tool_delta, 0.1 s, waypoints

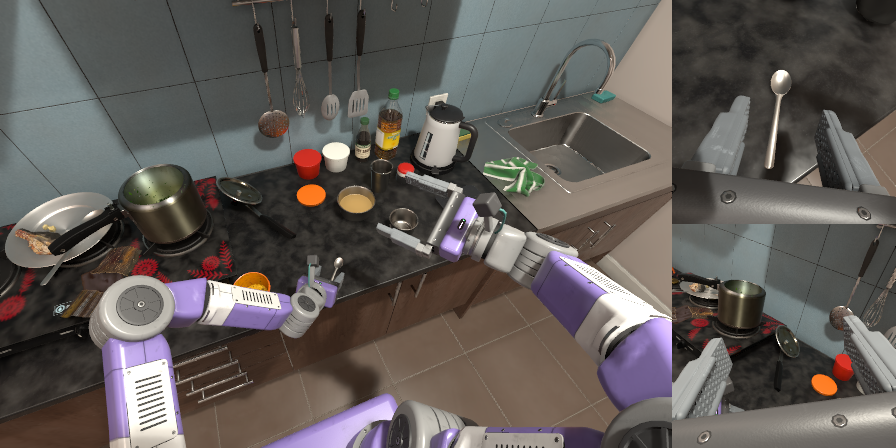R 108 403 377, -82 7 57, 50 -40 77, 94. L -19 767 453, 27 58 77, 94 0 -33, 56. Camera 1663, 0 77 64, 100 0 0

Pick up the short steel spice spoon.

R500500500 L500500500500500500500
